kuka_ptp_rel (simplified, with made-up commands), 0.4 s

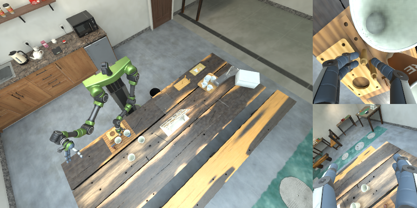R joints 58 72 87 78 -95 107, 578 -657 749, 84 -20 -51, -42 -83 -37, 126, tips 0 -75 146, 12 74 147, -12 74 147. L joints -65 24 77 -19 -66 -149, 360 -307 93, 0 0 -100, 80 -60 0, 28, tips 0 23 145, 12 -22 146, -12 -22 146. Torso joints 655. Base. Camera 1108 -143 1850, -39 24 -89, 63 78 -6

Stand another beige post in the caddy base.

L: GRIP(19.5)
L: SET_thumb({thumb_x 0.0, thumb_y -4.6, thumb_z -0.1})
L: SET_index({index_x 0.0, index_y 4.8, index_z -0.2})
L: SET_middle({middle_x 0.0, middle_y 4.1, middle_z 0.0})
